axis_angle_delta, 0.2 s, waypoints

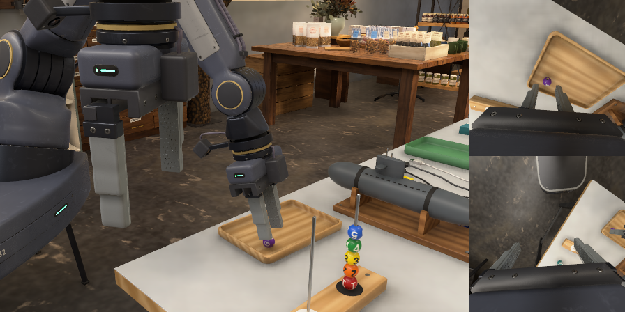R 444 -179 240, 0 0 -100, 0 100 0, 110. L 509 131 43, 25 -7 -97, 26 97 0, 34. Camera 605 -528 396, -22 92 -33, 97 23 0

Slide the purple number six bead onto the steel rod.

right position: 0.0 0.0 0.0
left position: 0.0 0.1 -1.9; rotation: -0.49 -0.87 -0.06 0.1
